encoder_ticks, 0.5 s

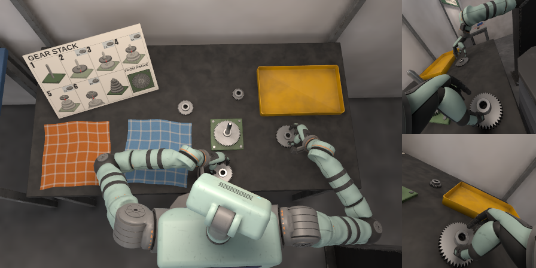R joints -6 60 0 128 64 -66 69, 404 -324 42, 6 34 -94, 99 -17 0, 29, tips 12 11 104, 13 68 105, 5 36 62. L joints 49 36 -63 131 68 -76 65, 280 -42 59, -29 -19 -94, -55 84 0, 29, tips 13 -11 104, 13 -68 105, 5 -37 62. Torso joints 226. Base. Camera 43 64 1399, 27 -3 -96, -3 -100 2
1982,2729,2052,3504,2773,1293,2828,29,12,11,104,13,68,105,5,36,62,2609,2458,1336,3542,2819,1184,2786,29,13,-11,104,13,-68,105,5,-37,62,226,0,0,2048

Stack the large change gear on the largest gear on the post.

1982,2730,2052,3504,2773,1292,2828,29,12,11,104,12,68,105,5,37,62,2594,2437,1307,3530,2794,1192,2753,28,13,-11,104,13,-68,105,5,-37,62,226,0,0,2048
